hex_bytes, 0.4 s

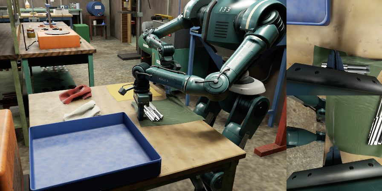R 136 471 1238, 7 99 -15, -72 -5 -69, 2. L -3 505 1009, 0 100 0, -20 0 98, 2. Base. Camera 518, 1 37 93, 100 -2 0

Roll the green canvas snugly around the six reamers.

800800800800800800FFF8087F7800800800800F6E800800800
